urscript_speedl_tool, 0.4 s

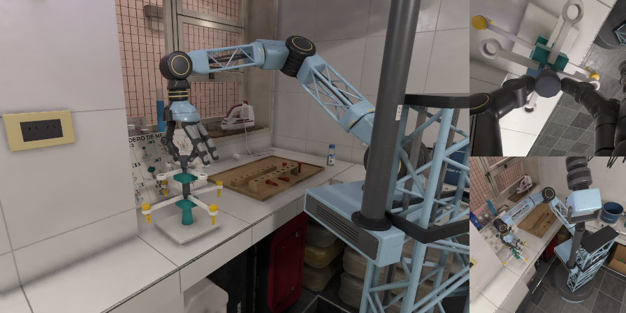R -165 238 854, 5 100 -3, 92 -6 -39, 31, tips 0 -28 175, 30 99 175, 0 26 177, -30 99 175. Base. Camera 503, 0 27 96, 100 -1 0

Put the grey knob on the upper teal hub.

speedl(in_tool([0.006, -0.001, 0.014, 0.00, 0.01, 0.00]), a=5)
rq_move(228)
set_thumb([0.000, 0.000, 0.000])
set_index([0.000, 0.000, 0.000])
set_middle([0.000, 0.000, 0.000])
set_ring([0.000, 0.000, 0.000])
set_base([0.000, 0.000, 0.000])
